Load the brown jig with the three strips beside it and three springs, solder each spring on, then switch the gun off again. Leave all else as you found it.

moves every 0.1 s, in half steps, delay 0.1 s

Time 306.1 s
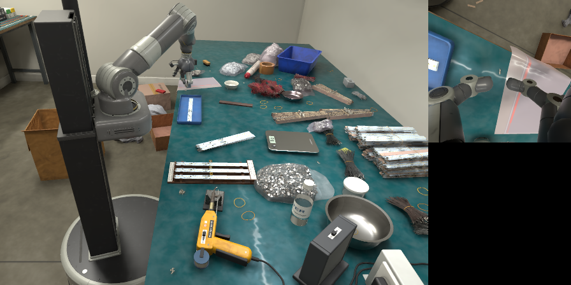C533 R465671676496600508458491590021t500477658i530624657m500521660r470623659e468561580

hold
hold
hold
hold
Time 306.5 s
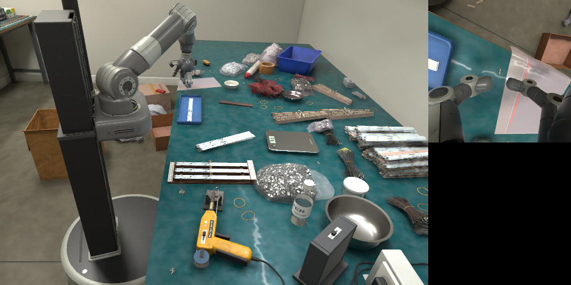C533 R465671676496600508458491590021t500477658i530624657m500521660r470623659e468561580

hold
hold
hold
hold
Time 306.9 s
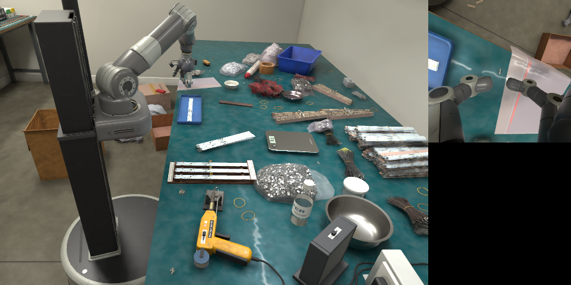C533 R465671676496600508458491590021t500477658i530624657m500521660r470623659e468561580

hold
hold
hold
hold
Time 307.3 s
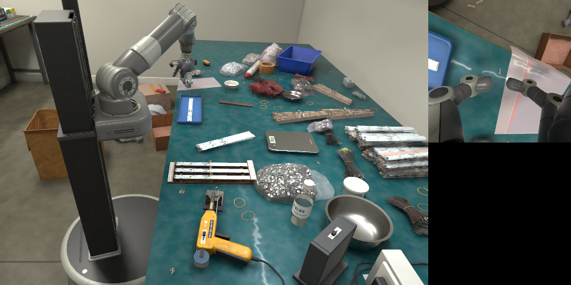C533 R465671676496600508458491590021t500477658i530624657m500521660r470623659e468561580

hold
hold
hold
hold
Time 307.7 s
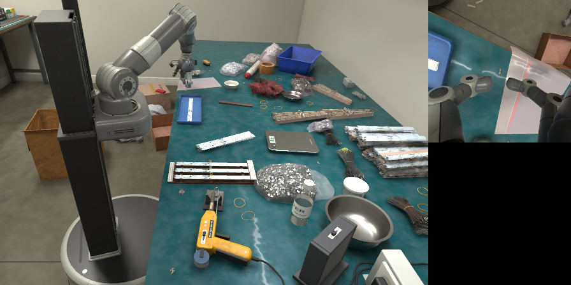C533 R465671676496600508458491590021t500477658i530624657m500521660r470623659e468561580

hold
hold
hold
hold
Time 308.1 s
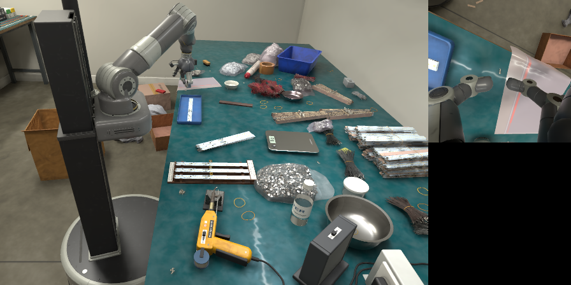C533 R465671676496600508458491590021t500477658i530624657m500521660r470623659e468561580

hold
hold
hold
hold
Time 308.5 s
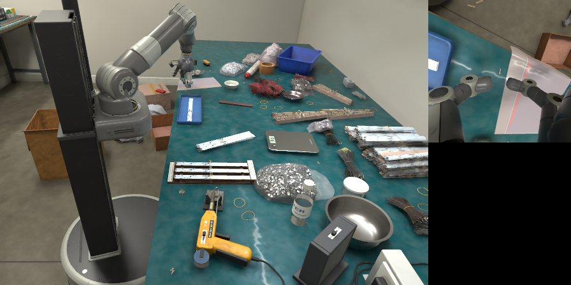C533 R465671676496600508458491590021t500477658i530624657m500521660r470623659e468561580

R500520500500502500500
R497538499500506500500
R497540499
R498530501
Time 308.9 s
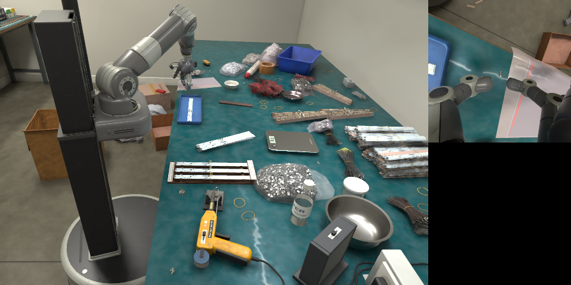C533 R464675676497600508460492591021t500477658i530624657m500521660r470623659e468563581

R500520500
R500514500
hold
hold
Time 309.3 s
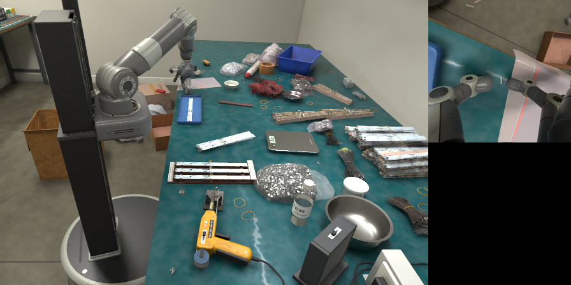C533 R464680676497600508461491592021t500477658i530624657m500521660r470623659e469566582

R500502500
hold
hold
hold
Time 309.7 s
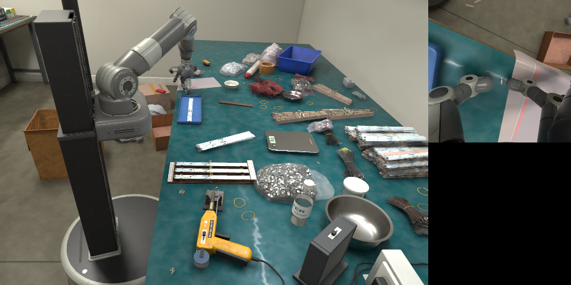C533 R464680676497600508461491592021t500477658i530624657m500521660r470623659e469566582

hold
hold
hold
hold
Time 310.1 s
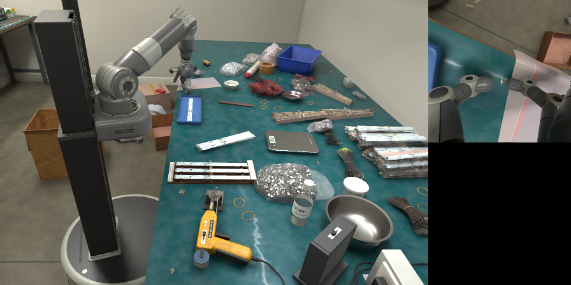C533 R464680676497600508461492592021t500477658i530624657m500521660r470623659e469566583

hold
hold
hold
hold
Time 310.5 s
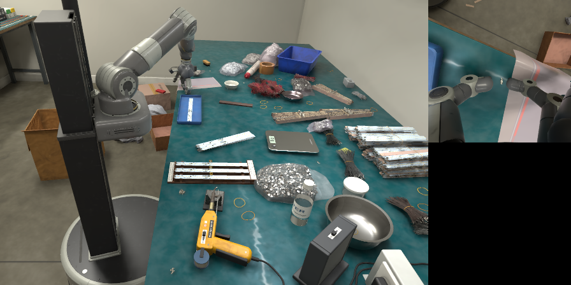C533 R464680676497600508461492592021t500477658i530624657m500521660r470623659e469566583

hold
Rt500504500m500495499r500502498
hold
Rt500504500m500495500
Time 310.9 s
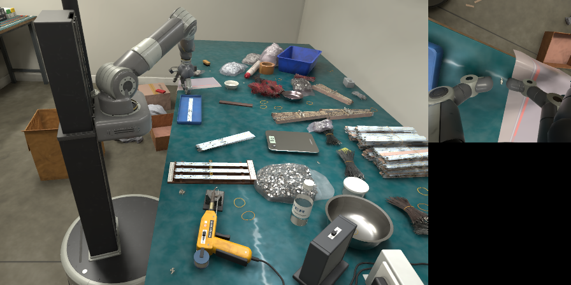C533 R464680676497600508461492592018t500478658i530624657m500519660r470622659e469566583

Rt500503500m500495500
Rt500503500m500495500
Rt500503500m500495500
Rt500504500m500495500
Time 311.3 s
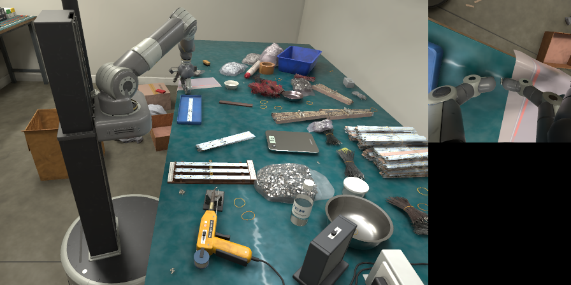C533 R464680676497600508461491592008t500482658i530624657m500513660r470622660e469566582

Rt500504500m500495500
Rt500504500m500495500
Rt500504500m500497500
R500500500500502500500t500504500
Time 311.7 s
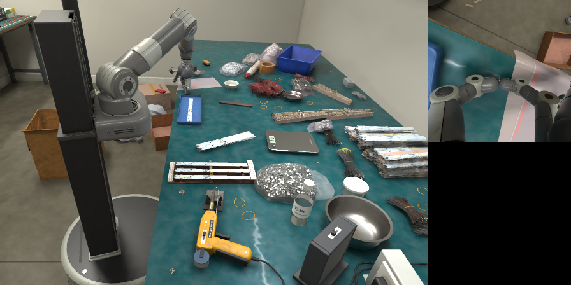C533 R464680676497600508461491592000t500486658i530624657m500508660r470622660e469566582

Rt500504500
Rt500500499m500498499
Rt500500499i500495504m500496498r500500499
Ri500493506r500498502
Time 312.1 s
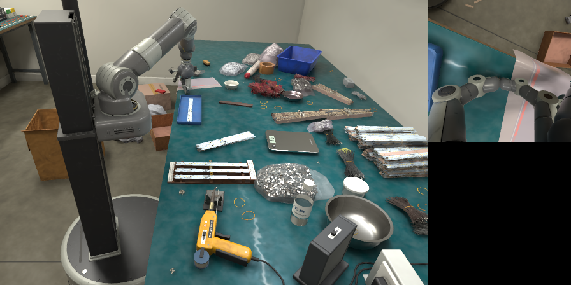C533 R464680676497600508461491592000t500488658i530624657m500508661r470622660e469566583

Rt500501499i500492506m500496498r500497502
Rt500502499i500492506r500499501
Ri500493505
Rr500501499
